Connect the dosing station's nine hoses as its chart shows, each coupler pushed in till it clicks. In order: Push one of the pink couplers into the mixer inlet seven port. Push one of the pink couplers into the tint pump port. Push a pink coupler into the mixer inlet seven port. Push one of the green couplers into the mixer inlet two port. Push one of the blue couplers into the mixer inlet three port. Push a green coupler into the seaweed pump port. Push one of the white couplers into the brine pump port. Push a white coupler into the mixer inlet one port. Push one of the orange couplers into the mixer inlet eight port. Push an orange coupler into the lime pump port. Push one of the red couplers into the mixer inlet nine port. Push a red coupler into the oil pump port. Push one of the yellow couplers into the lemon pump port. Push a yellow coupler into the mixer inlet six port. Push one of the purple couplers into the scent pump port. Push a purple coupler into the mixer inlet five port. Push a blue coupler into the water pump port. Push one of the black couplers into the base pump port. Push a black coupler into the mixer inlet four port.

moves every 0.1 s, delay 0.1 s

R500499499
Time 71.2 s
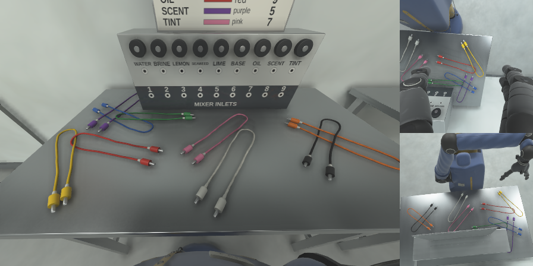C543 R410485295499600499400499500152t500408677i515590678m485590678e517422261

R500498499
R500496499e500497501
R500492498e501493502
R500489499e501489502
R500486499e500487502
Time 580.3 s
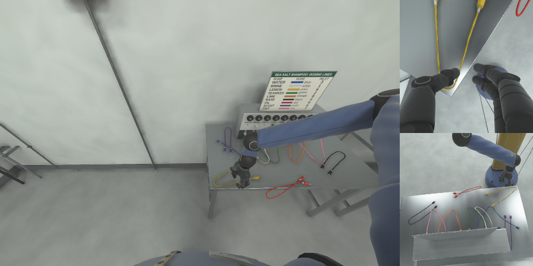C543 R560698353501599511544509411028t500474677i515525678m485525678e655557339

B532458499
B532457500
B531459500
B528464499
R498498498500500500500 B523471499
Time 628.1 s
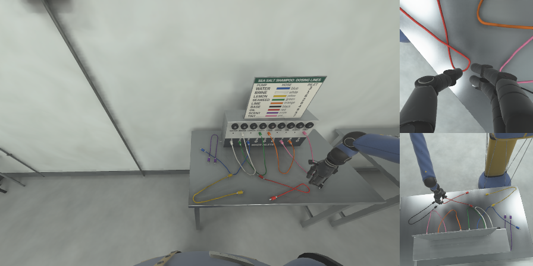C543 R679700353500600500557500582015t500480677i515519678m485518678e694559260

hold
hold
hold
R499497499500496499500t500495500i500504500m500505500
R498497499500491498500t500494500i500506500m500506500
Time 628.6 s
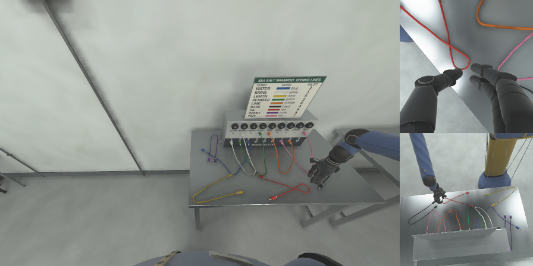C543 R679698353500600500557500582015t500480677i515519678m485518678e694558260

R496497498500487496500
R495498498499484495500m500503500
R493498497499482495500
R491498497500482496500
R490498496500483496500
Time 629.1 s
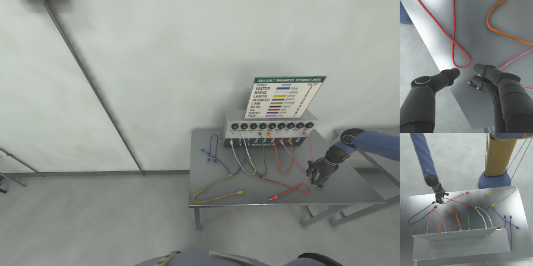C543 R677697352507600500531498595027t500474677i515524678m485524678e694558260

R490498495501483495500
R489499495501482495500
R490499495501482496500
R489499495501482496500
R489499495502482496500
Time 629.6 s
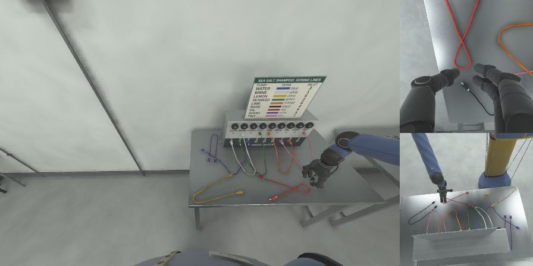C543 R673697351514599505502495600027t500474677i515524678m485524678e694559259

R489498495502482496500
R489498495503483496500
R488499494503483496500
R488499494503482497500
R489499494503482497500
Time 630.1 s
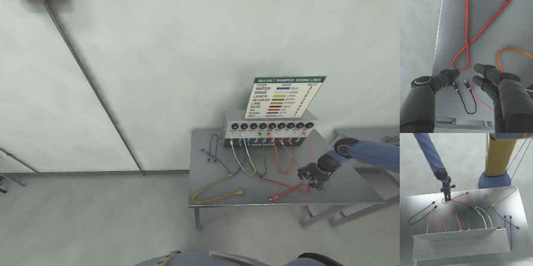C543 R667697349519597514468493594027t500474677i515525678m485525678e695559254

R489499494503482497500
R488499495504482498500
R488499494504482498500
R488499493504482498500
R488498494505483498500
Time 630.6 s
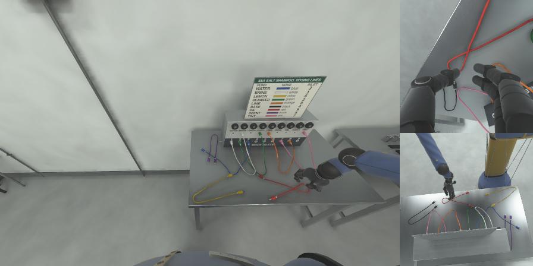C543 R662698347517595526437490577027t500474677i515525678m485525678e696559245

R488499495505483499500
R488499494505482499500e500501475
R487499494505482499500e500502473
R488499494505482500500e500501474
R488498495505482500500e500499477
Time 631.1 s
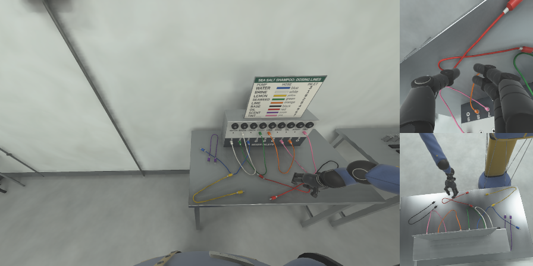C543 R655697345510592538415488552027t500474677i515525678m485525678e696558234

R487500493505482500500e500497481
R487500494505482501500e500495484
R487499494505482501500
R488499494505482501500
R488499495505482502500
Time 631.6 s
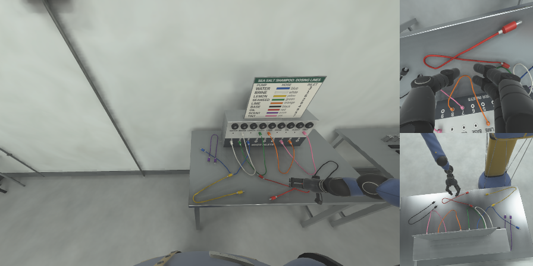C543 R649698343496588547403485520027t500474677i515525678m485525678e696558225

R488499495504482502500
R488499494504482502500
R488499494504482502500
R488499495504482503500
R488500495504482503500
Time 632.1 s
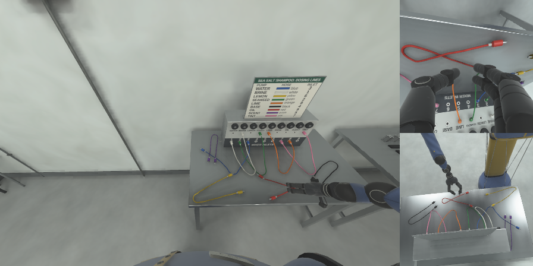C543 R642698341477584549403483485027t500474677i515525678m485525678e696556221

R488500495504482503500e499504502
R488499496504482503500
R488499496504482504500
R488500495503482504500
R489499496502482504500
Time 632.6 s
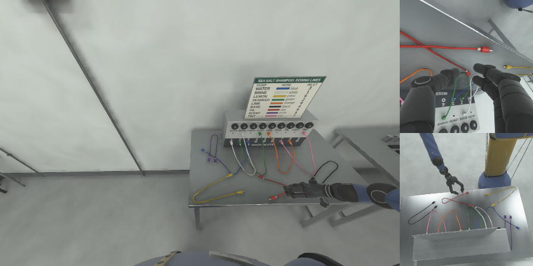C543 R635699338457579544415480452027t500474677i515525678m485525678e696557222

R488499496502482504500
R488499496502482504500
R488500495502482504500
R488499496502482504500
R489500497501483504500
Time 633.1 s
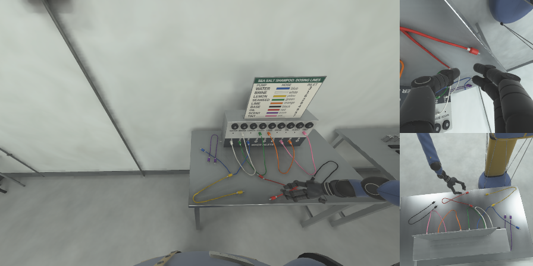C543 R629699336439573529438478425027t500474677i515525678m485525678e696558231

R488500498501482505500
R489501497501482505500
R490502497500482504500
R490503498500482504500
R491504499500482504500
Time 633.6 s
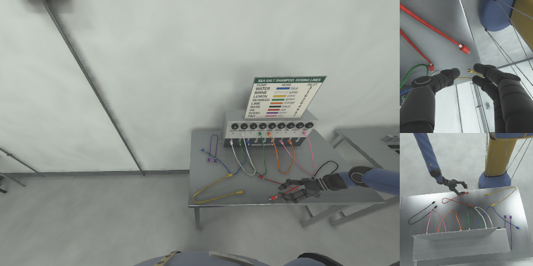C543 R623700334426567508467476409027t500474677i515525678m485525678e696561246

R494507499499482504500
R496509500499482504500
R497509500499485504500
R498507500499489502500
hold
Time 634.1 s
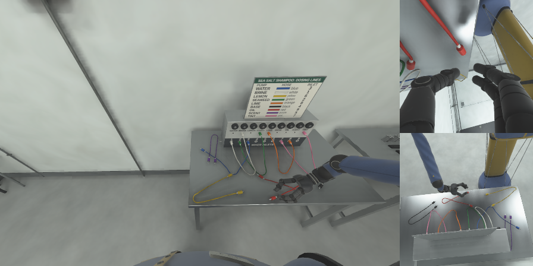C543 R620704333422561484500474403027t500474677i515525678m485525678e692566268

R499500498500498500500
hold
hold
R498506500t500502500i500498500m500498500
R498513501t500504499i500497499m500497499
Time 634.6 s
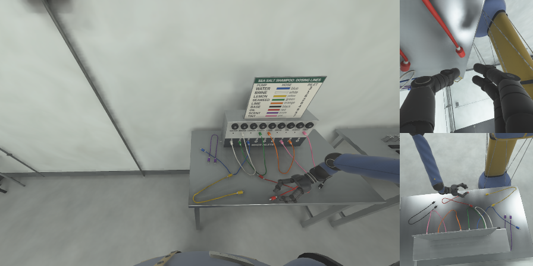C543 R620705333423560480505474404027t500474677i515525678m485525678e690567272

R498519501t500502500i500498500m500498500
R498521501t500504499i500497499m500497499
R498519500t500499501i500500501m500500501
R499515500500501500500
R498510499
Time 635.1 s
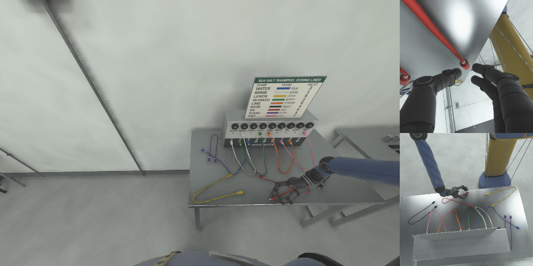C543 R620715334422560480505474404021t500478676i515522677m485522678e688572278

R499506499
hold
Rt500503501i500494500m500494500
hold
Rt500504500m500494499
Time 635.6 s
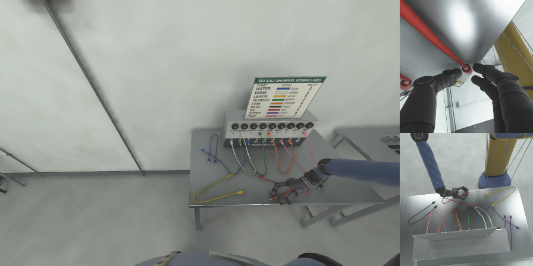C543 R620718335422559480505474404020t500479676i515523679m485522679e688574280

Rt500505500i500493499m500494499
Rt500505500i500493499m500494500
Rt500505500m500495500
Rt500505500m500495500
Rt500499500i500498499m500495500
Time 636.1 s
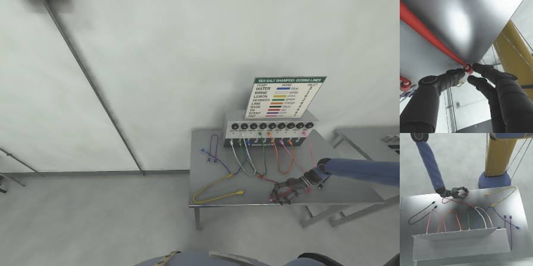C543 R620718335422559479504472404007t500486677i515521679m485512678e687574280

Rt500504498i500494498m500497499
Rt500514493i500486495m500491495
Rt500523488i500478492m500485492
Rt500522488i500475491m500485492
Rt500514493i500480493m500491496
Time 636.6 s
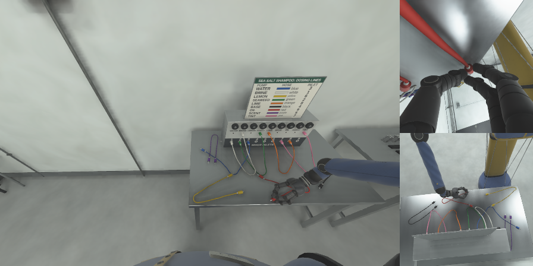C543 R620718335422559479504472404000t500492674i515522678m485504675e687574280

Rt500509496i500483495m500496498
Rt500516492i500478492m500491495
Rt500518490i500475490m500489494
R500500497t500519490i500474490
R500496497t500518490i500476490
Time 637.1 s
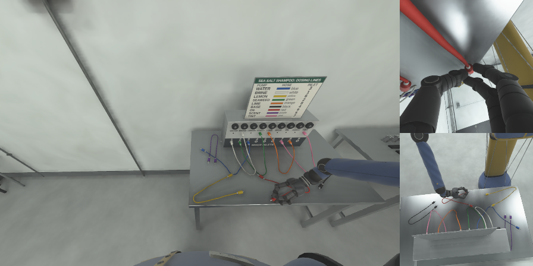C543 R620718335422559479504472404000t500493674i515522678m485503674e687574280

R499488498i500474490
R499478499t500516492i500476491m500491496
R499475499t500511495i500480493m500495498
R498479499t500505498i500485495m500499500e502489497
R499486498e501494501
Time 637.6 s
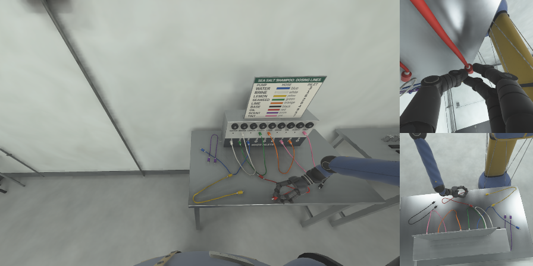C543 R620711334422560480504474404000t500492674i515521679m485502675e689570275

R499493500i500486495
Rt500507497i500486495
hold
hold
hold
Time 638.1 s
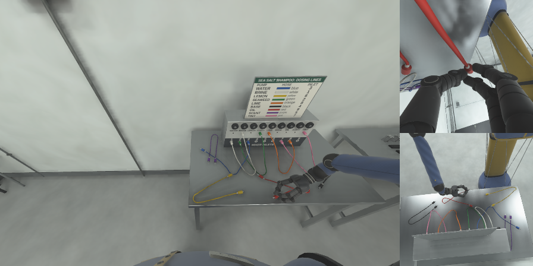C543 R620708334422560480504473404000t500491675i515521678m485503675e690568274

hold
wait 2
R500502497500502499500
R501506494500505499500
R502509491500507500500
R503510490501509500500t500508497i500484495m500498499
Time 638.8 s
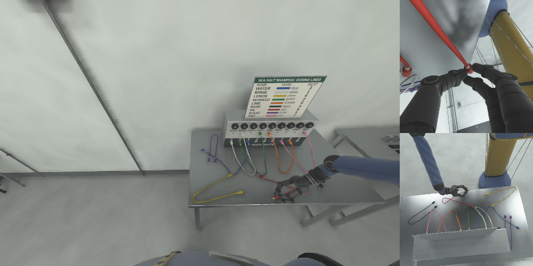C543 R620709333422560482501473404000t500491675i515521678m485503675e690568272

R502511490501509500500i500484494
R501511492500508500500t500511495i500482493m500496497
R501510494500506500500t500510495i500484493m500496498
R501509496t500511495i500483493m500496498
R500506497501502500500t500507498i500486495m500499500
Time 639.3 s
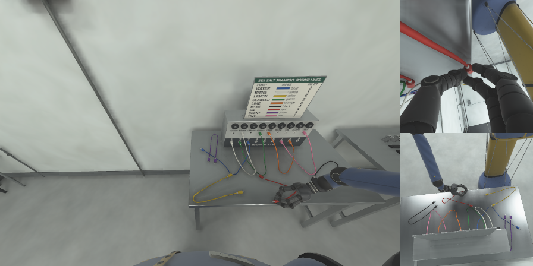C543 R622716330420560493488473404000t500491675i515520678m485502674e692570265

R499503499t500505498i500489496
R499501498t500502499i500496499m500499500
R499501498500500499500t500499500i500501500m500500499
Rt500498500i500502500m500502500
Rt500496500i500503500m500504500
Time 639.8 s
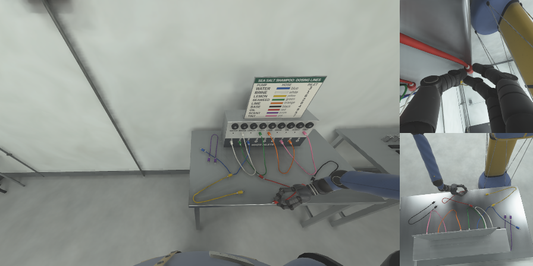C543 R622718330420560495486474404001t500490675i515522679m485503675e692571265

Rt500496500i500503500m500505500
Rt500488500i500507499m500514501
Rt500486501m500514502
Rt500486502i500503500m500512503
Rt500488502i500498500
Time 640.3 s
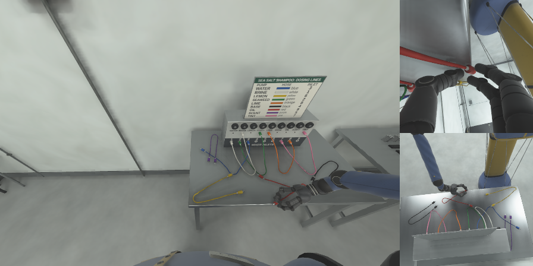C543 R622718329420560495486474404017t500482674i515529678m485515676e692571265

Rt500489503i500495500m500503501
R500501498t500489503i500493500
R500501497i500495500m500501500
R501502496t500490503m500501500
R501504496t500496503i500496500m500496500
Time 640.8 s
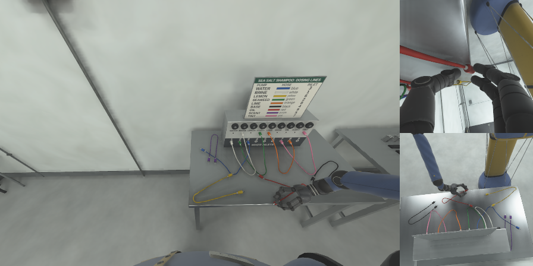C543 R622718329420560495487474404023t500476675i515523678m485521678e692571264

Rt500500502i500495500
Rt500502501i500495500m500495500
Rt500503501i500495500m500495500
R500504495t500503501i500495500m500495500
Rt500503501i500495500m500495500
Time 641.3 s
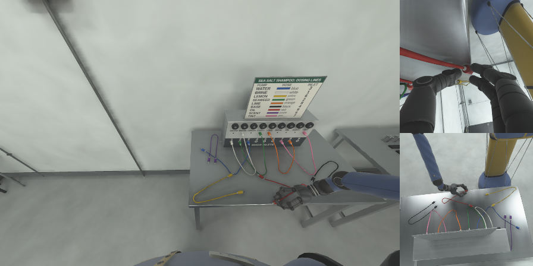C543 R623718329420560496487475404013t500480676i515517678m485516678e693571264

Rt500498501i500499500m500495500
Rm500495500
Rm500495500
Rt500503499i500495498m500497498
Rt500513495i500488495m500491495
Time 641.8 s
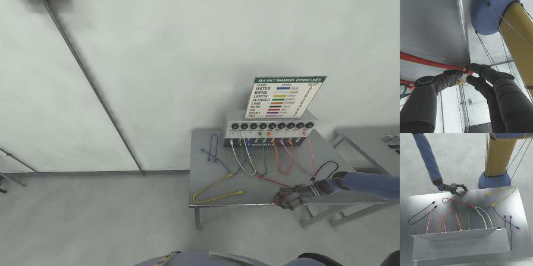C543 R623718329420560496486475404008t500481676i515515678m485509678e693571264

Rt500522490i500481492m500485492
Rt500521490i500479491m500486493
Rt500517493i500480492m500492497
Rt500517492i500479491m500494497
Rt500519491i500478490m500493496
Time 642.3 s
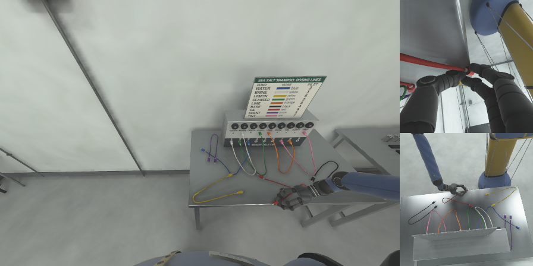C543 R623718328420560495486474404000t500488673i515515678m485499673e692571264

R499500498t500516493i500480492m500495498
R499496498t500512495i500482493m500498499
R500491498t500508497i500485495m500500501
R502484499
R503479499m500499500
R503479500t500507497i500487495m500500501
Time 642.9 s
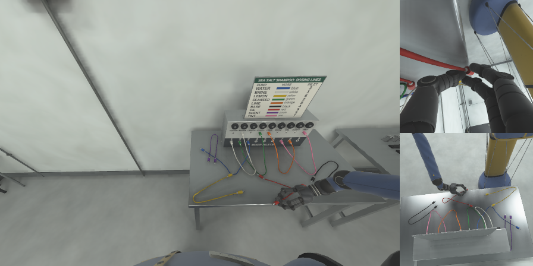C543 R623715327420560495486474404000t500487674i515516679m485500674e693569261

R502484500
R501491500i500486495
Rt500508497m500499499
hold
hold
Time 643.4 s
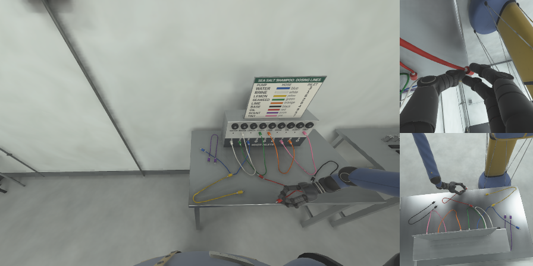C543 R625709328420560495486474404000t500486675i515515679m485500675e694567258

R501496505500504500500
R504492512500509500500
R508489519500514500500t500510496i500485494m500499499
R511486523500518500500t500508497i500487495m500499500
R514486522500519500500t500511496i500485494m500497499
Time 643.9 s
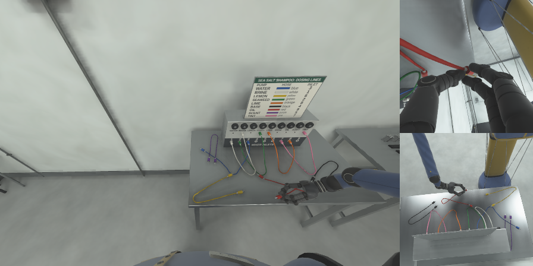C543 R627706334420560504475473407000t500487675i515514679m485500674e695565254

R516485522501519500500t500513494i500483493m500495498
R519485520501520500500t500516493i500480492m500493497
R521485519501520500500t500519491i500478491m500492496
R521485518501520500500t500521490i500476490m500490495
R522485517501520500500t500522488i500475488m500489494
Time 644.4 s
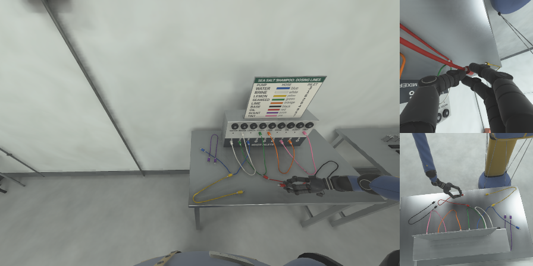C543 R638699348428560534442473423000t500488675i515515680m485499674e696560240

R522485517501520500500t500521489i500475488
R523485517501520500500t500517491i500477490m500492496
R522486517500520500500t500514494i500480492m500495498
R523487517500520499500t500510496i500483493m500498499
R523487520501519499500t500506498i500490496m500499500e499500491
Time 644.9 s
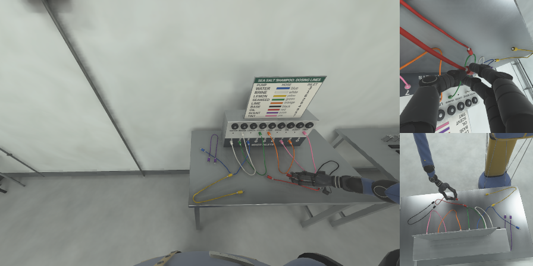C543 R650692357442560555420473446000t500490674i515510678m485499674e696557232

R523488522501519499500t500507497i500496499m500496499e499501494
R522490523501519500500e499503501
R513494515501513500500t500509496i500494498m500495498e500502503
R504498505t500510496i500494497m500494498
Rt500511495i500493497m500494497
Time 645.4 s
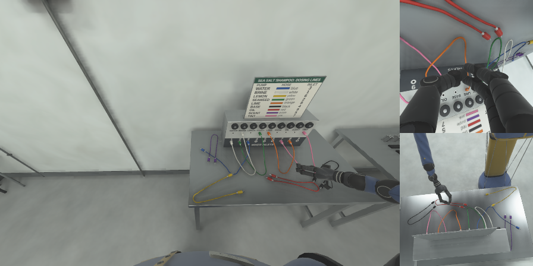C543 R662687368462560570408473473000t500491674i515503676m485501675e696557229

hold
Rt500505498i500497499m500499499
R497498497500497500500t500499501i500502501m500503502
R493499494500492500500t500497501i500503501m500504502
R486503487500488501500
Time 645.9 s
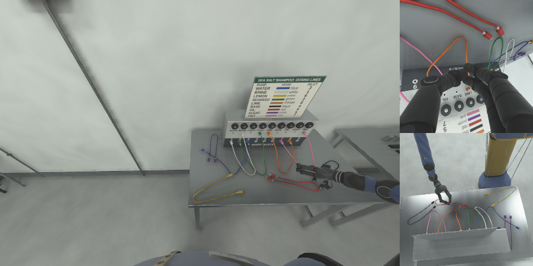C543 R662687368462560570408473472000t500491675i515503677m485502676e696557229

R479507481499484501500i500501500
R474509482499482500500t500501499i500499500m500501500
R472509488499481501500t500511495i500491496m500492496
R472510499499481501500t500520490i500485493m500485493
R471511511499481501500i500486493
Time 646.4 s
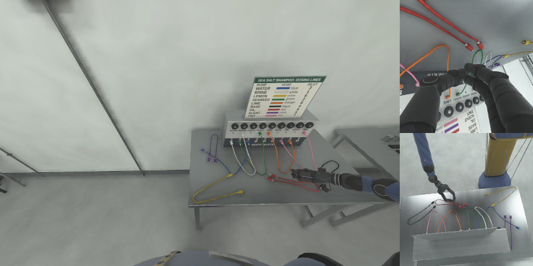C543 R650692361443560556420472447000t500490675i515504677m485504677e696558234

R472514520499480500500t500510495i500492496m500492496
R473516525499481500500t500504498i500497499m500497499
R481517519499485500500t500498500i500501500m500502500
R490517508499491500500t500496501i500503501m500503501
R497511500500496499500t500495501i500505501m500506501
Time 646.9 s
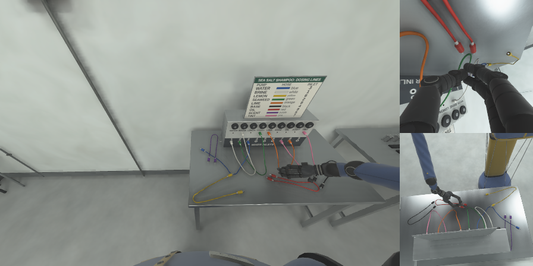C543 R637701369427560533442470424000t500491674i515503677m485503676e694567258

R499503498t500490502i500512502m500512502
Rt500486501i500517501m500518501
R499498500500500500500t500488501i500516501m500516501
R499499500m500510500
Ri500505500
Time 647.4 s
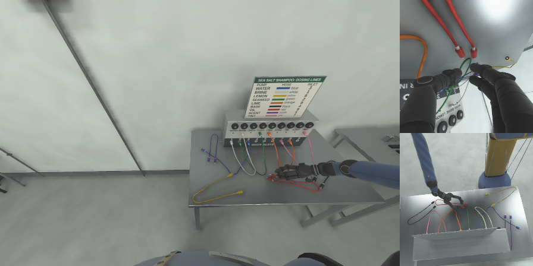C543 R636704370426560530445471422020t500477676i515519678m485520678e693568262

Rt500500501i500501500m500501500
R499498499t500501500
hold
hold
R499504500500500501500m500499500
R499511500501499502500e495507517
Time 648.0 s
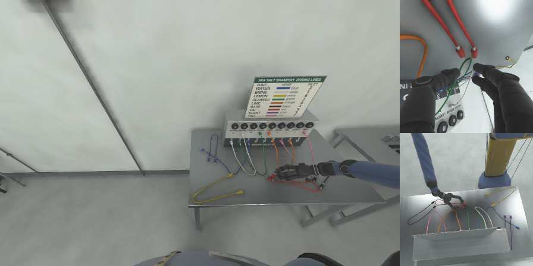C543 R636704370426560530445471422025t500475676i515523678m485524678e692569263

R499517500501499503500e494512518
R499518501501500503500e494516516
R499517500501500503500
R499512500
R499509498
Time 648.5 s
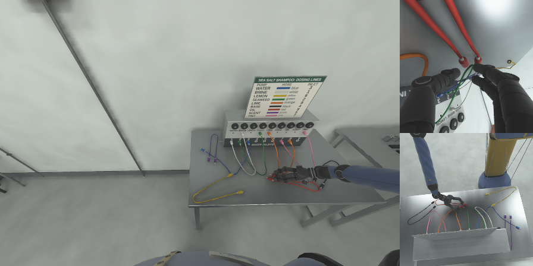C543 R636713370422556530447469421025t500475676i515523678m485523678e690574269

R500504499
R499501499
hold
hold
hold
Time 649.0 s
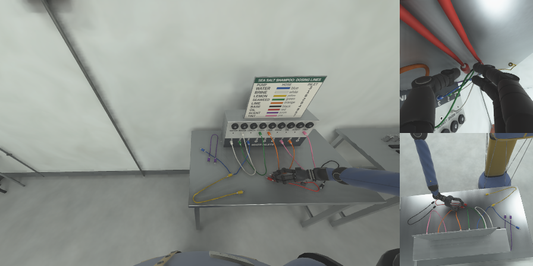C543 R636716370422555530447469421025t500475676i515523678m485523678e690576271

R499500499
R499501499
R499502500
R499502500
R499502499
Rt500498501
